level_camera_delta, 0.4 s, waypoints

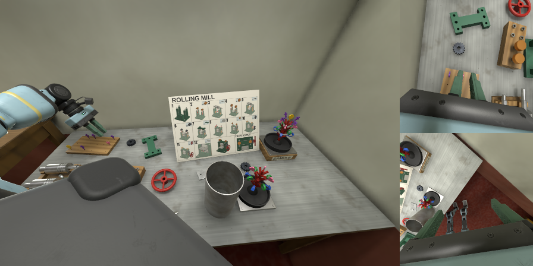R 462 138 113, 0 100 0, 81 0 -59, 110. L -469 416 482, 46 89 -4, -7 -1 -100, 17. Base. Head 36 41. Camera 522, 0 66 75, 100 0 0

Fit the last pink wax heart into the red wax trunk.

R500500500 L497566505501499500500 B500500500
